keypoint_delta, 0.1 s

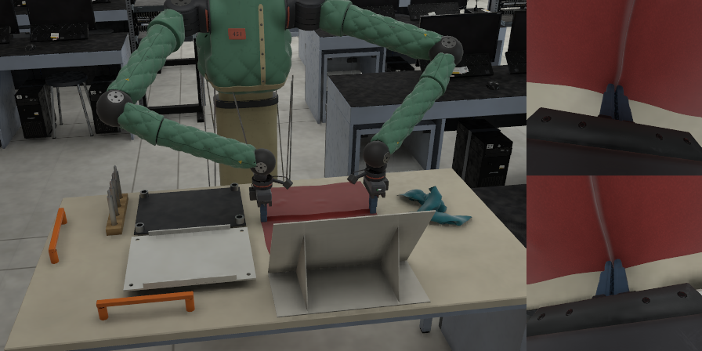R -23 1016 1660, 0 100 0, 10 0 -99, 3. L 352 1016 1701, 0 100 0, -10 0 99, 3. Base. Camera 1029, -1 46 89, 100 2 0

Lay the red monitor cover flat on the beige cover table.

R499503503500501496499501505 L500503502500499495499499504 B500500500
